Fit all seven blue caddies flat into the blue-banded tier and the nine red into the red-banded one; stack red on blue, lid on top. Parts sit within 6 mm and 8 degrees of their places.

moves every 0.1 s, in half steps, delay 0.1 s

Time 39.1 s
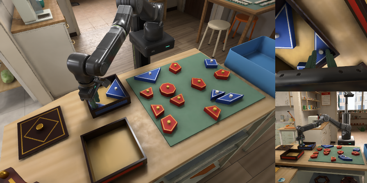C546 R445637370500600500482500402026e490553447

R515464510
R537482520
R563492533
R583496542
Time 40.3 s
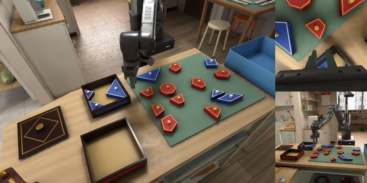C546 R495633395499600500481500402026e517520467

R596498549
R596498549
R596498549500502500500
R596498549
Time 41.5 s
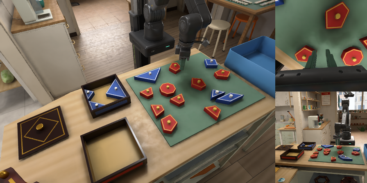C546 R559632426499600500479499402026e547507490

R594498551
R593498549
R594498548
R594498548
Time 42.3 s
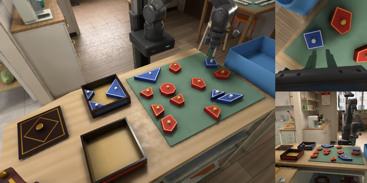C546 R599634446499600500478500402026e564509500

R530510516
R511508509
hold
R500500503
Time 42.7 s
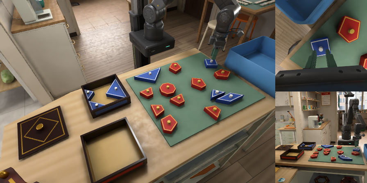C546 R603636448500600500478500402026e567510501

R499498501
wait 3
R497498500
hold
R496498501
hold
hold
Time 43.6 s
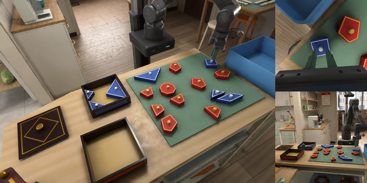C546 R603636448500600500478500402026e567510501

R499506501
R499514501
R499526501
R499532501
R499526501
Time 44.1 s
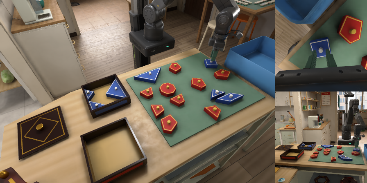C546 R603640448500600500478500402026e570512498

R499514501
hold
R499500501
hold
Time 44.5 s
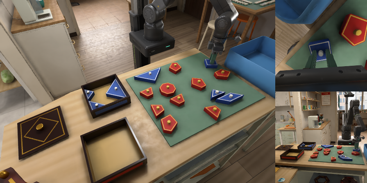C546 R603643448500600500478500402026e571513497

hold
R499500501499500499474
hold
hold
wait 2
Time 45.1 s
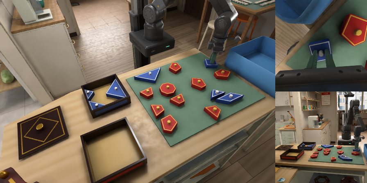C546 R603643448500600500478500402013e571513498

hold
R497494500
R499484501
R497468503
R497450503
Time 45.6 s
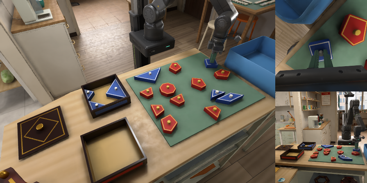C546 R603641448500600500478500402013e569511499

R493438499
R483438494
R462450487
R435468477501502501500
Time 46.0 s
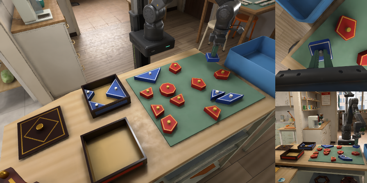C546 R601630447500600499478499402013e563507503

R414484469501504501500
R404494465500504500500
R403498463499504499500
R400500463500504500500
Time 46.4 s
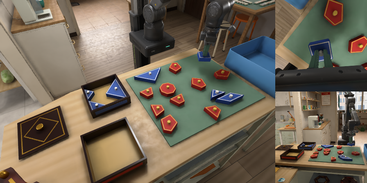C546 R582626440501600500476500403013e552504501

R401498462499504501500
R403498463499504501500
R401498465499504501500
R401498465500504503500
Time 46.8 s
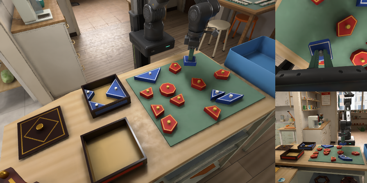C546 R560626431501600500473500404013e543503496

R403498463501504501500
R403500463500504500500
R403500463499504501500
R401498465499504501500
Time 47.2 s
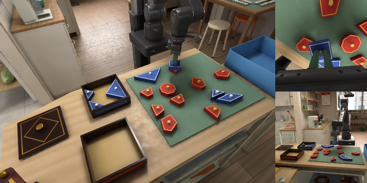C546 R538626423501600500470501405013e535505490

R403496463499504501500
R403498463499504501500
R404500465500504500500
R404498465500504500500
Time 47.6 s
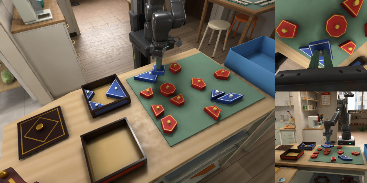C546 R517626414500600500467500406013e526508483

R404498465499504501500
R403498463499504501500
R403498466499504501500
R404498465499504501500
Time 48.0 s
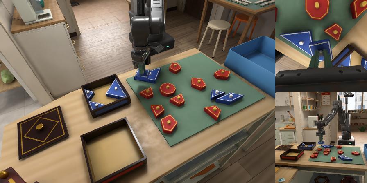C546 R495626406501600500464500407013e516513476

R404498465500504500500
R404498465500504500500
R404498465499504501500
R404496465499504501500
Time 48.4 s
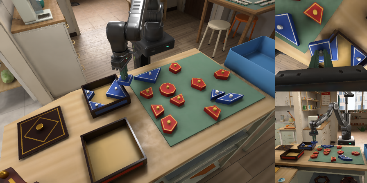C546 R473626397501600500461500408013e505520469

R404500465499504501500
R404504465499504501500
R413508468501504501500
R428514475500504500500
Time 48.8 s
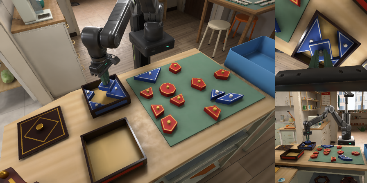C546 R452627389500600500459500409013e494532461

R449514482
R469508491
R486502497
R496500501
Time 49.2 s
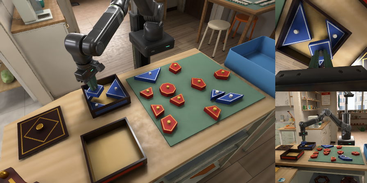C546 R442630385501600500457500410013e489538458

hold
hold
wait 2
R506498503
hold
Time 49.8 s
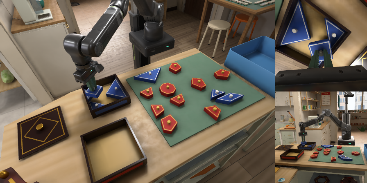C546 R442630385500600500457500410013e490538458

R503496503
hold
hold
R500508503501502501500
R499518504
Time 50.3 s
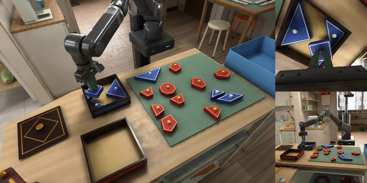C546 R442631385500600500457500410013e490538458

R499526504
R500528503
R500530503
R500530503499500501500
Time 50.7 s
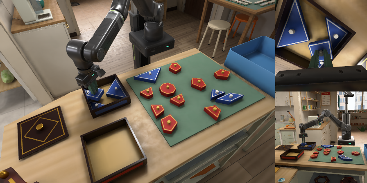C546 R442637385500600501456500410013e489541456

R500528503
R499522501
R499516501
R500510503
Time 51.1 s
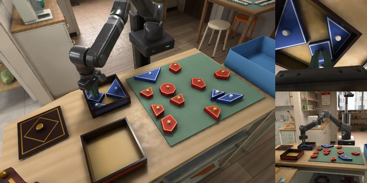C546 R442643385499600500456500410013e488543454

hold
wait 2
R501498501500500500513
hold
hold
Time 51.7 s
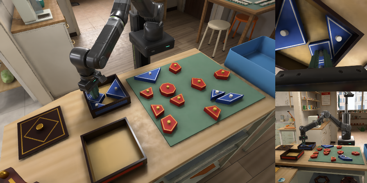C546 R442644385499600500456500410013e488543454

hold
hold
hold
R500492503
R500484503
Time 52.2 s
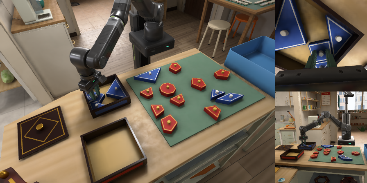C546 R442643385499600500456500410026e488543454

R500468503
R500450503
R507450501
R518464502500504500500
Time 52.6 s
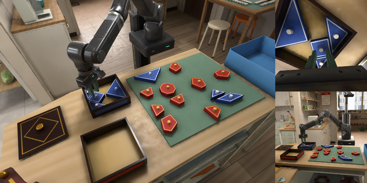C546 R442635385499600500456500410026e489539457

R541482502500508500500
R568492504500514500500
R589496502500518500500
R600498503500520500500
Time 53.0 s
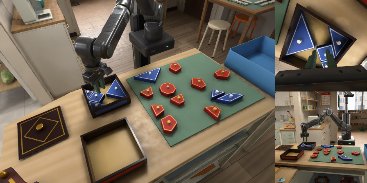C546 R455632385499600500448500415026e497534458

R605498501500522500500
R605498501499522499500
R603498503499522499500
R603498503500522500500
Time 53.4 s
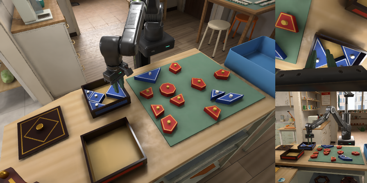C546 R478632385499600500434499425026e509528460

R606498503500522500500
R605498501499522499500
R603498503500522497500
R603498503501522499500
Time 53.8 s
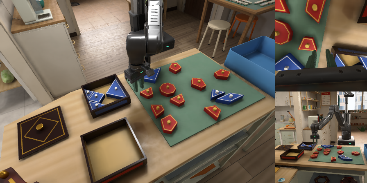C546 R502633385500600500422500437026e521525462

R605496501500522500500
R605498501500522500500
R603498503500522500500
R603498503499522499500
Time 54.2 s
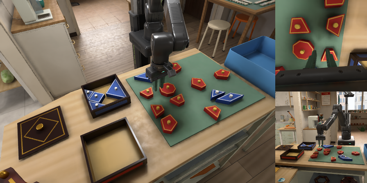C546 R525632385499600500413499451026e532524463

R605498501499522499500
R605498501500522500500
R605500501500520500500
R603498503499520499500
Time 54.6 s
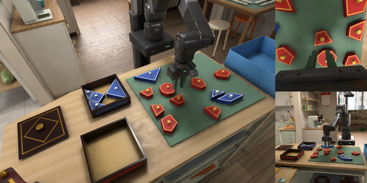C546 R548632385499600500406499467026e544526464

R603498503500522497500
R603498503501522499500
R605500501500522500500
R605498501499522499500
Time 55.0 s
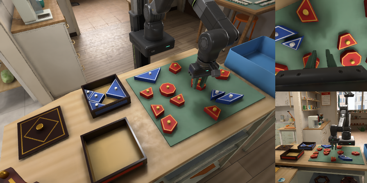C546 R571632385499600500401499483026e555529465

R593502501499520499500
R576508501499516499500
R555512502500512500500
R533512502500508500500
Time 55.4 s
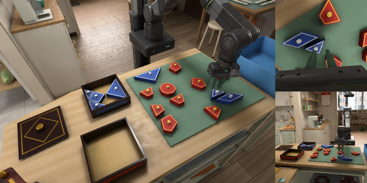C546 R588634385499600500400499496026e564534464

R516508502
R504502501
hold
hold
hold
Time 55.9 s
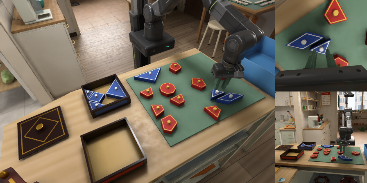C546 R591636385500600500400500497026e565535464

hold
R496498501
hold
hold
hold
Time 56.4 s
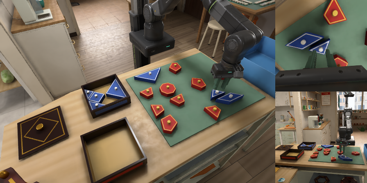C546 R590635385500600500400500497026e565535464

R499506501
R499514501
R500526503
R500532503
R500528503
